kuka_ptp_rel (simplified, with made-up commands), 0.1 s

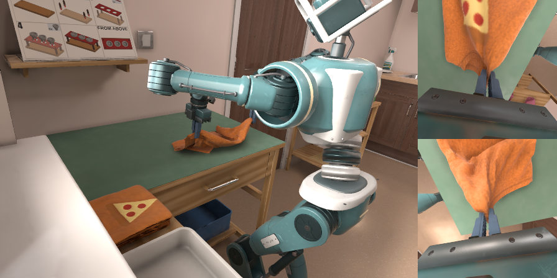R joints 102 38 -114 109 91 -71 -22, 436 -150 94, 6 0 -100, 100 2 6, 7. L joints 97 48 -108 112 86 -76 -26, 432 201 94, 6 2 -100, -100 0 -6, 6. Torso joints 353. Base. Camera -373 836 516, 69 -61 -39, -64 -77 7

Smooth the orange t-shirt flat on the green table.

R: PTP_REL {A1 1.94, A2 0.71, A3 0.02, A4 0.40, A5 0.63, A6 -0.45, A7 -0.33}
R: GRIP(5.0)
L: PTP_REL {A1 1.36, A2 0.60, A3 0.84, A4 0.42, A5 0.72, A6 -1.12, A7 -0.31}
L: GRIP(5.4)
SET_torso({t1 -2.9})
